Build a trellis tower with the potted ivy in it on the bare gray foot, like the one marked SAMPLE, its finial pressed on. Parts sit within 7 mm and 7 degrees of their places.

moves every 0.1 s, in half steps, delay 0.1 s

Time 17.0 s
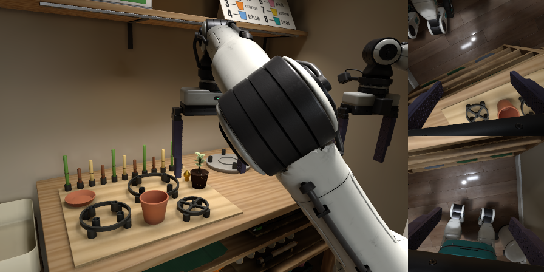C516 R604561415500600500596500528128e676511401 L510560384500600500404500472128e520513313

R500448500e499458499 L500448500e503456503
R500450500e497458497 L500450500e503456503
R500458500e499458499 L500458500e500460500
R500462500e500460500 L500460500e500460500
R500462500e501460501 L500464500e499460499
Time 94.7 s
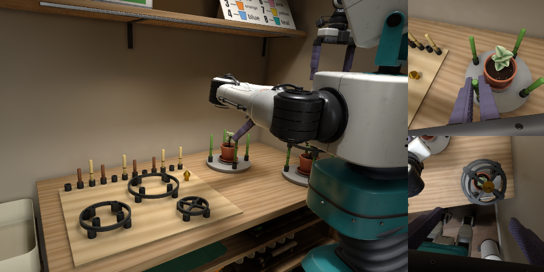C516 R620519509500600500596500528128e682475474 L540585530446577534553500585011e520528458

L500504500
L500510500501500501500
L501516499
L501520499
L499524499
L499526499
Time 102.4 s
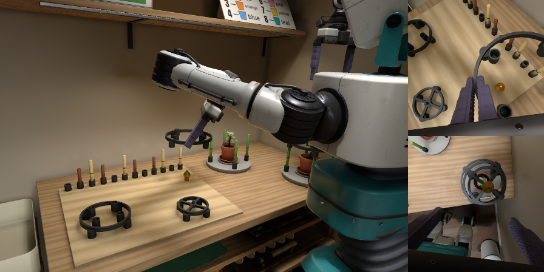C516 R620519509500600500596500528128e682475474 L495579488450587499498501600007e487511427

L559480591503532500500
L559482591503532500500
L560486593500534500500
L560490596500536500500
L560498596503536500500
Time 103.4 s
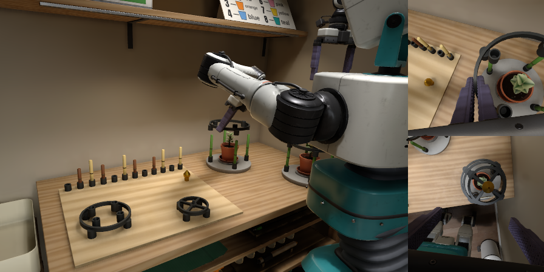C516 R620519509500600500596500528128e682475474 L524579532457587525552501586007e512513452

L501518507503504500500
L500508500501502499500
L500502500
hold
hold
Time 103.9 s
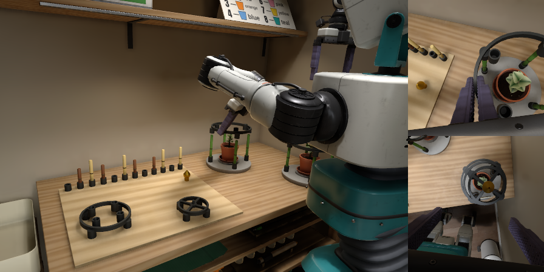C516 R620519509500600500596500528128e682475474 L524581533458587527554500584007e512514453

L499504499
L499510499503500500500
L499516499
L500516500
L500516500
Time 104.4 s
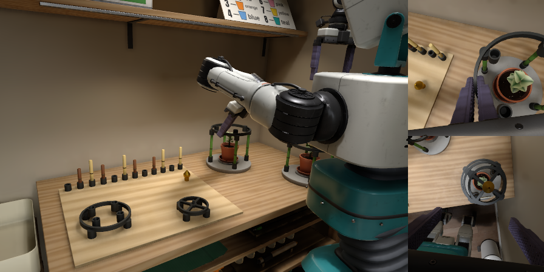C516 R620519509500600500596500528128e682475474 L524584533458586528554499584007e511515452

L501516501
L500516500
L500514500
hold
hold
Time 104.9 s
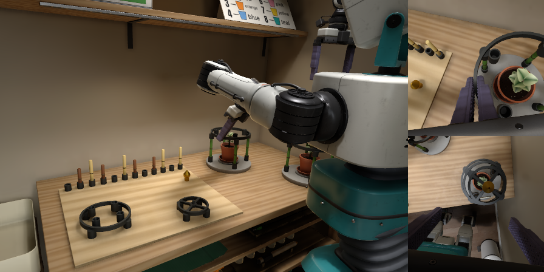C516 R620519509500600500596500528128e682475474 L524588533458586528554499584007e511517453

hold
L500500500500500500513
hold
hold
hold
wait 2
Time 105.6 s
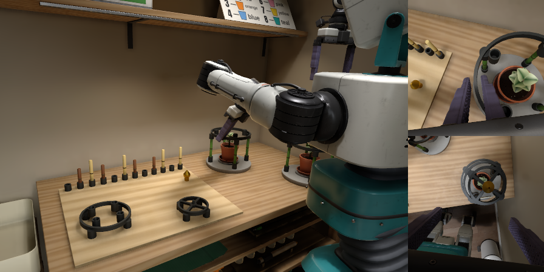C516 R620519509500600500596500528128e682475474 L524588533458586528554499584020e511517453

L501486499
L504470499
L506452497
L503440494499502501500
L479432490501506507500
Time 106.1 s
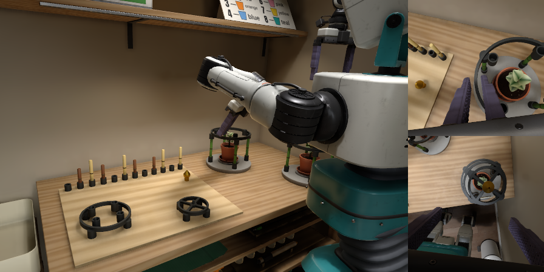C516 R620519509500600500596500528128e682475474 L525578533458586528554500584020e511512452

L450436485506512508510
L426466478507514510500
L413500474507514510500
L413532474506514508500e434508441
L419550477506512508500e443520447
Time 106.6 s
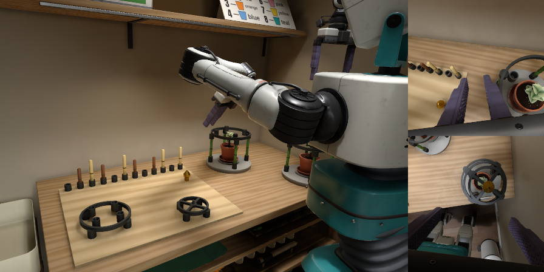C516 R620519509500600500596500528128e682475474 L506573527455580538564500576030e496509438

L429562481504510507500e453534457
L435570484504506504500e463536464
L445568491503504503500e474532475
L456562493503504503500e481528482
L467550496
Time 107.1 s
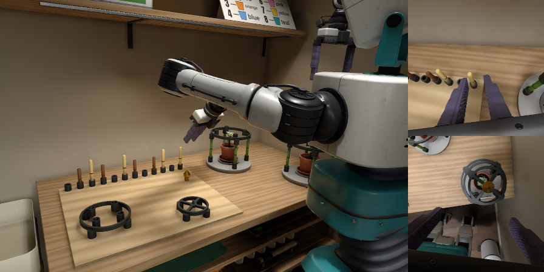C516 R620519509500600500596500528128e682475474 L489590523454577544569500572030e486518429

L479536499
L489518500
hold
hold
hold
L494508506
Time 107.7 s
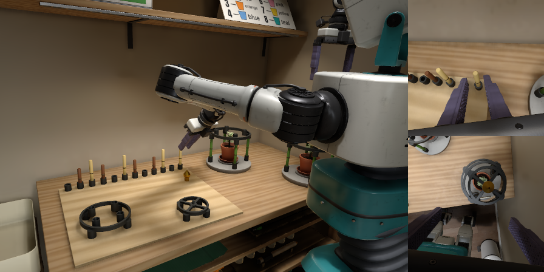C516 R620519509500600500596500528128e682475474 L486595523454577545569500572030e486520429

L487518513
L483528517
L482532519
L483528517
L487522513
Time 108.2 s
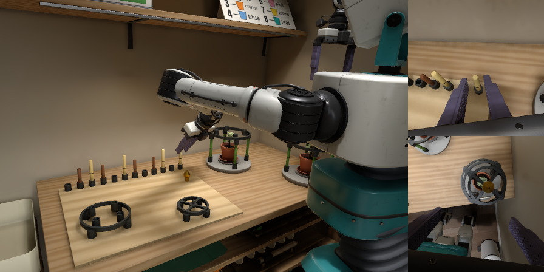C516 R620519509500600500596500528128e682475474 L482602527454577544569500572030e487524431

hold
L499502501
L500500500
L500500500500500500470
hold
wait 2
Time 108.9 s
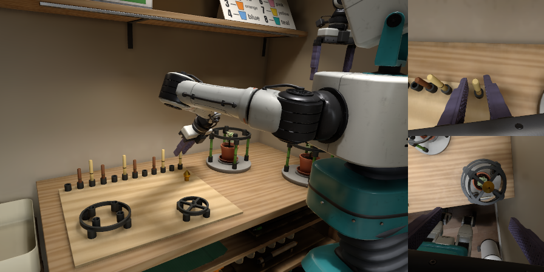C516 R620519509500600500596500528128e682475474 L481604528454577545569500572030e487525432

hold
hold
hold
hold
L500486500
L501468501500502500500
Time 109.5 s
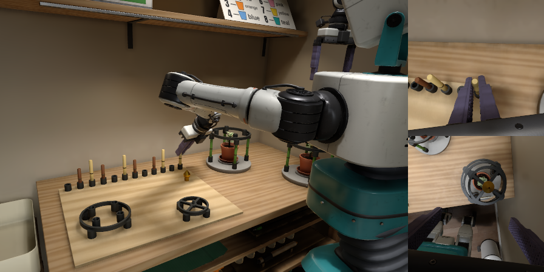C516 R620519509500600500596500528128e682475474 L481603528454577545569500572011e487525432

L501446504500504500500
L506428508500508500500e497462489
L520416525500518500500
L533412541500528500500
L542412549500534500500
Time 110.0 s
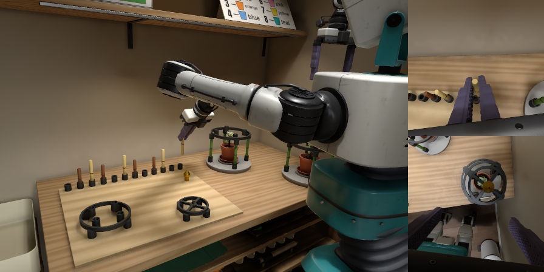C516 R620519509500600500596500528128e682475474 L485583533460577551579500562011e487516430

L547414552500536500500
L554420556500536500500
L560424559500534500500
L564432560500528500500
L569440562503524500500
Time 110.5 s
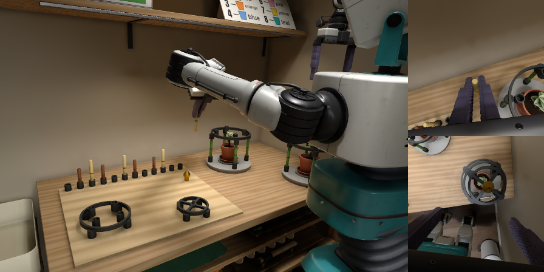C516 R620519509500600500596500528128e682475474 L500562549478577560594500534011e494510436

L577454561503520500500
L583466561501518501500
L588482558501514501500e570492557
L588496553500510500500
L580512542501506499500
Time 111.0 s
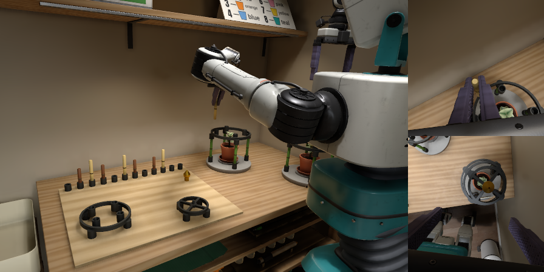C516 R620519509500600500596500528128e682475474 L523554565487577562598500519011e511508450

L565526530503504500500
L540532517
L518530507500502500500
L506520503
L501506501
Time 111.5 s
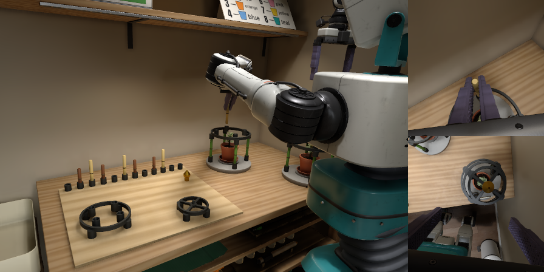C516 R620519509500600500596500528128e682475474 L533561569489577563599500517011e517512455

hold
hold
L501504499
L501510499
L499518499
L499520499
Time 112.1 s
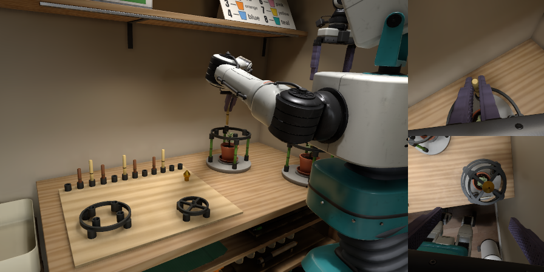C516 R620519509500600500596500528128e682475474 L534563569489577563599500517011e517513455

L500522500
L500522500
L500520500
L500516500
L500510500
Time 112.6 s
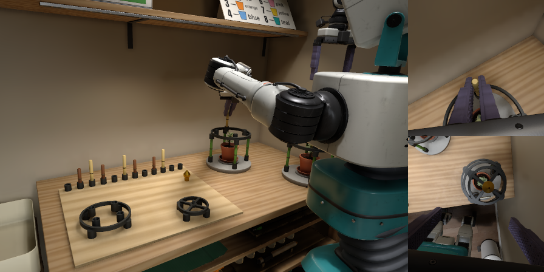C516 R620519509500600500596500528128e682475474 L534568569489577563599500517011e516515455

hold
hold
L500500500500500500515
hold
hold
hold
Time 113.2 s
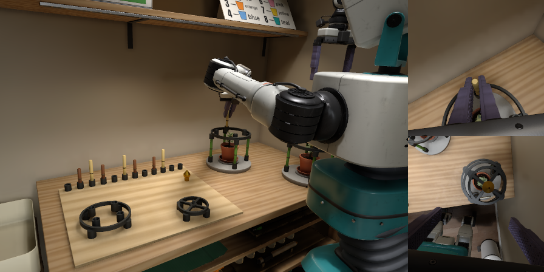C516 R620519509500600500596500528128e682475474 L534569569489577563599500517026e516515455

hold
hold
hold
hold
hold
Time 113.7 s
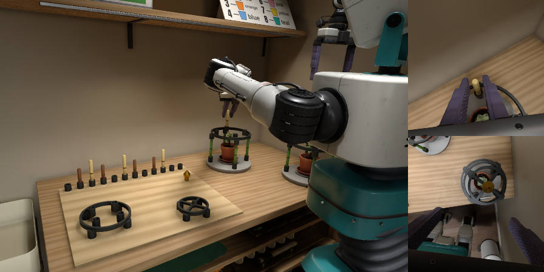C516 R620519509500600500596500528128e682475474 L534569569489577563599500517026e516515455

L501486493
L501470484
L503450475
L505442460
L495454434496496499500
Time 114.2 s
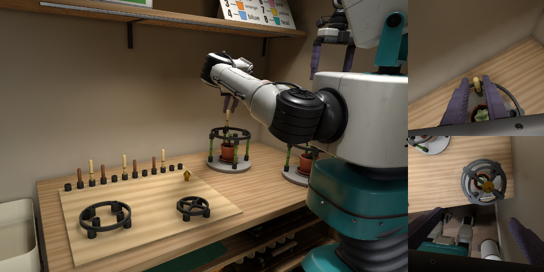C516 R620519509500600500596500528128e682475474 L534558562489577563598500517026e512509451

L479476410493492499504
L455498406490490499500e439474443
L434516416489490497500e441488443
L420530430489490497500
L412538439490490499500
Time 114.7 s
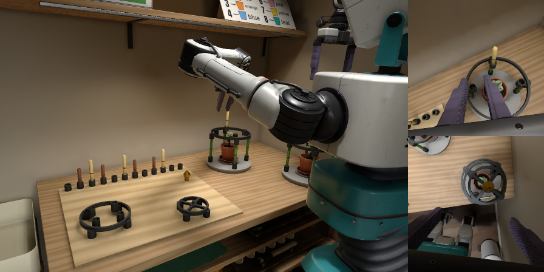C516 R620519509500600500596500528128e682475474 L521559541485581557597500525030e496505436

L408540446491490497500
L408542451491490497500
L409546456491492497500
L410550457493494499500
L412552458496494499500e470520454
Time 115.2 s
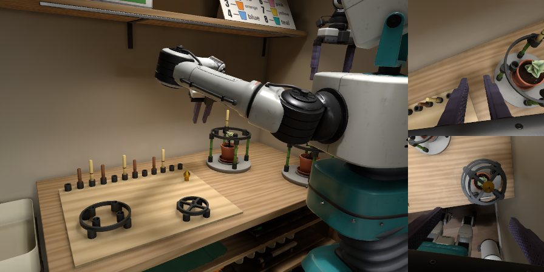C516 R620519509500600500596500528128e682475474 L496571528483585550594500533030e484512422

L413556460496494499500
L416558460
L420562458497496500500
L429560461
L439554465497498500500
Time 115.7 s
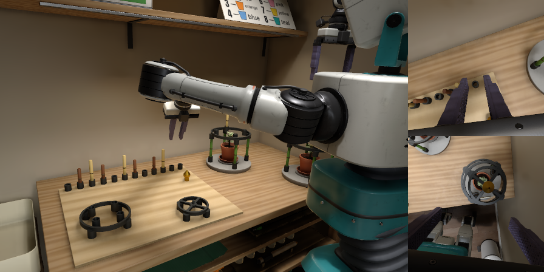C516 R620519509500600500596500528128e682475474 L474587516482586547593500536030e477519410

L456544474
L472534483
L486518492
hold
hold
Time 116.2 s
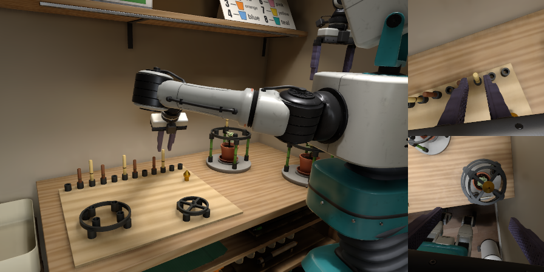C516 R620519509500600500596500528128e682475474 L467594512482587546593500537030e476523407

L497510506
L494522511
L495534517
L495538520
L495532517
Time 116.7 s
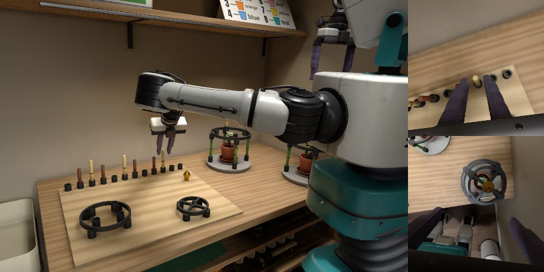C516 R620519509500600500596500528128e682475474 L466601516482587546593500537030e477525411

L494522511
L496512507
hold
hold
L500500500500500500470
hold
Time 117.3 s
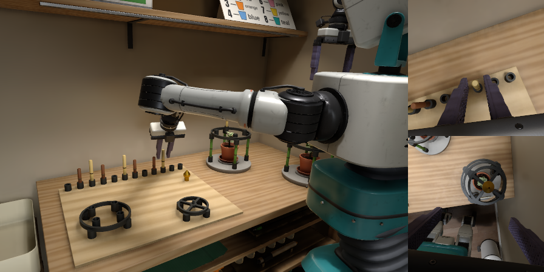C516 R620519509500600500596500528128e682475474 L465604517482587546593500537030e478526413

hold
hold
hold
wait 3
L499484499e500486497
L500466500
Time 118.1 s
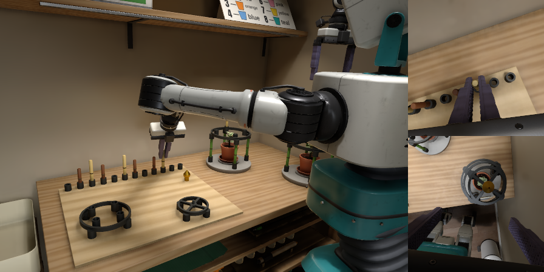C516 R620519509500600500596500528128e682475474 L465604517482587546593500537011e478525413

L507444504
L516430507
L540422517
L560420528
L572424535
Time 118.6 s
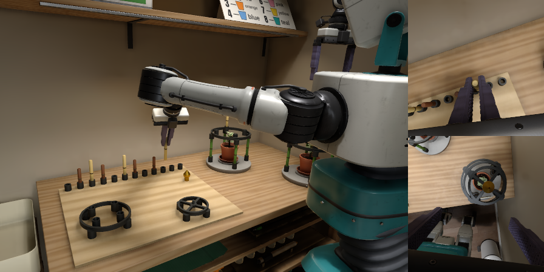C516 R620519509500600500596500528128e682475474 L473584521482587547593500537011e479518415

L577428536
L580434536e530460544
L581438537
L585442539
L588446539
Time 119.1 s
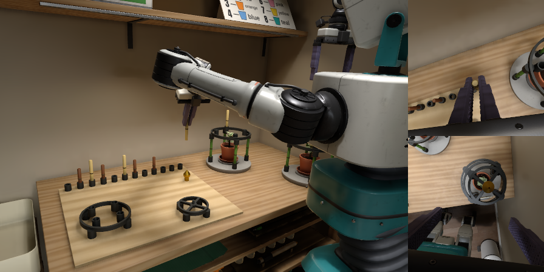C516 R620519509500600500596500528128e682475474 L495566531482587546593500537011e488509427

L590450540
L591454541
L594462541
L597468541
L598476543503500500500
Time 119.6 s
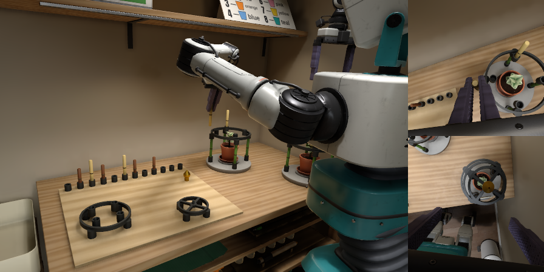C516 R620519509500600500596500528128e682475474 L521555542482587546593500537011e503502442

L601484543e580484553
L601496543
L598506540
L585524533
L567532526
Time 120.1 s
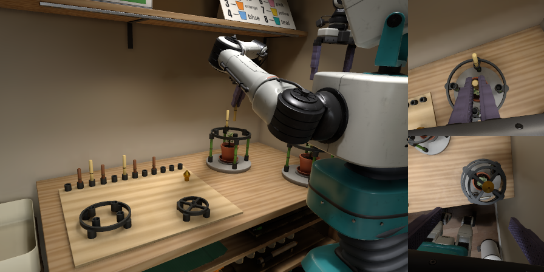C516 R620519509500600500596500528128e682475474 L545554552482587546593500537011e525502455

L540536517
L520532508
L509520503500500500500
hold
hold
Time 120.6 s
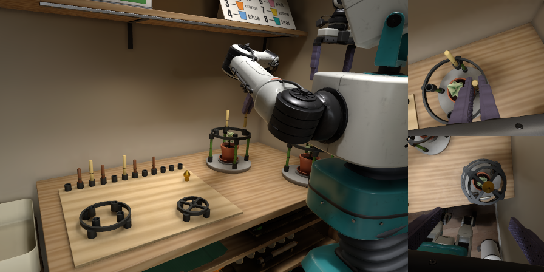C516 R620519509500600500596500528128e682475474 L553561556481586547593500537011e530505458

hold
L500506500
L500512500499500499500
L500518500
L500520500
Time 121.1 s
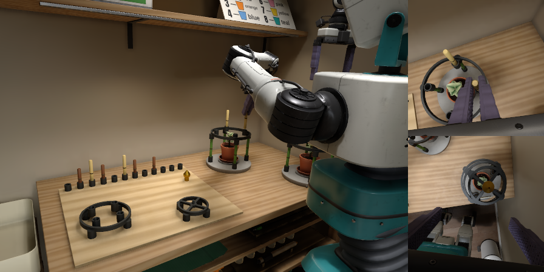C516 R620519509500600500596500528128e682475474 L553564556482587546593500537011e530507458

L500522500
L500520500
L500518500
L500516500
L500510500
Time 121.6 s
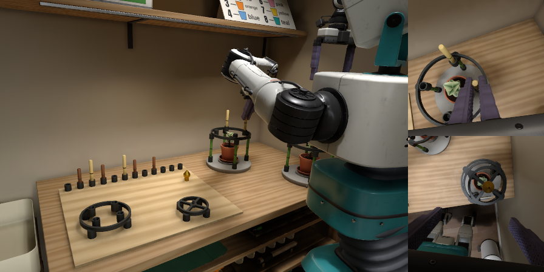C516 R620519509500600500596500528128e682475474 L553569556482587546593500537011e529509459

hold
hold
L499500499500500500515
hold
L500500500
hold
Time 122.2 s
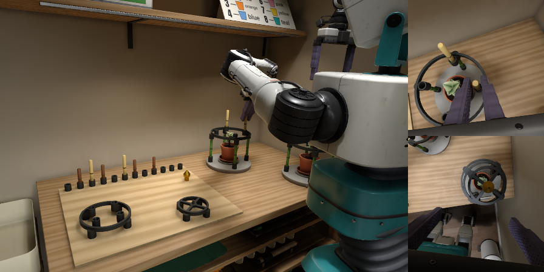C516 R620519509500600500596500528128e682475474 L553569555482587546593500537026e529509459

hold
hold
hold
hold
hold
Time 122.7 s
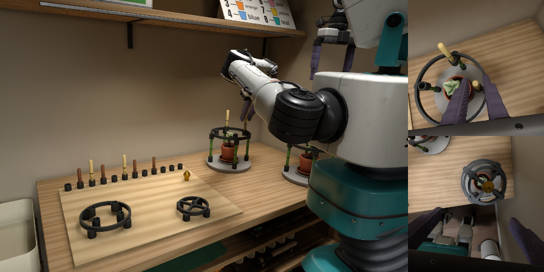C516 R620519509500600500596500528128e682475474 L553569555482587546593500537026e529509459

hold
L503486494
L506468489
L507446482
L504432473499498501504
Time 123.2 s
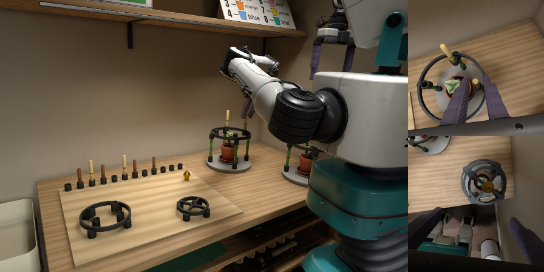C516 R620519509500600500596500528128e682475474 L554563553482587546593500537026e528505457

L488426455499494501500
L467432440500488500500
L438452434500486500500
L417474436499486499500
L403494442499484499500e426486447
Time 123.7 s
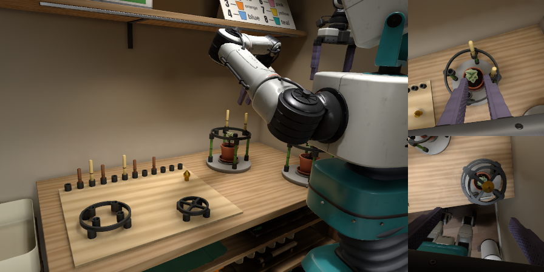C516 R620519509500600500596500528128e682475474 L540547536477586545588500547030e514495447

L399508449497484500500e432494447
L398516453499484501500
L398520456499484501500
L398526459499482499500
L398530461499482499500
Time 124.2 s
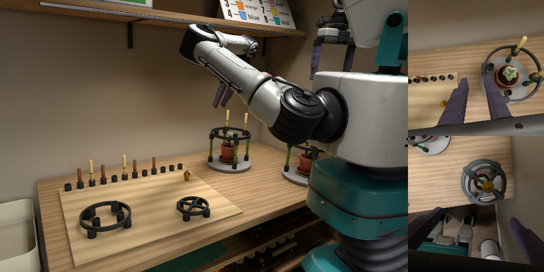C516 R620519509500600500596500528128e682475474 L515552525471587541581499559030e497497433

L399534463499484501500
L401536464499484501500
L402538466500484500500e464520457
L403542464500484500500
L403544464499486501500
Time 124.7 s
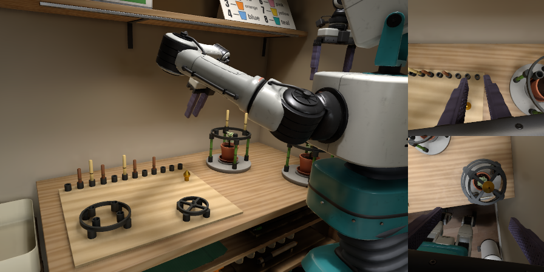C516 R620519509500600500596500528128e682475474 L487562515465587536571500571030e485503420

L406546464499486501500
L406548464500486500500
L408550463500488500500
L408552463500488500500e481524465
L411552463501488501500
